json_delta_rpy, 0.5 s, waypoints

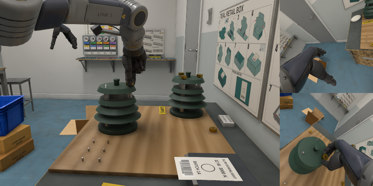R 475 -242 182, 0 0 -100, 64 77 0, 15, tips 14 31 124, 24 62 125, 5 61 124, -10 43 56, -22 42 51. L 435 273 289, 0 0 -100, -100 0 0, 96, tips 15 12 123, 21 -106 124, 4 -106 125, -13 -107 122, -28 -104 102. Base. Camera 67 -813 321, 60 76 -25, 79 -62 0

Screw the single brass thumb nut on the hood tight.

{"right": {"position": {"x": -1.5, "y": 1.8, "z": 1.3}, "rotation": {"roll": 0.0, "pitch": 0.2, "yaw": -0.1}, "grip": 0.19, "thumb": {"thumb_x": -0.1, "thumb_y": -2.2, "thumb_z": 0.2}, "index": {"index_x": -0.1, "index_y": 2.3, "index_z": 0.1}, "middle": {"middle_x": -0.2, "middle_y": 2.3, "middle_z": 0.3}, "ring": {"ring_x": -0.4, "ring_y": -0.3, "ring_z": 0.0}, "little": {"little_x": 0.7, "little_y": -1.1, "little_z": 1.1}}, "left": {"position": {"x": 0.6, "y": 0.9, "z": -0.4}, "rotation": {"roll": 0.0, "pitch": -0.1, "yaw": 0.0}}, "base": {"forward": 0.0, "left": 0.2, "turn_left": 0.0}}
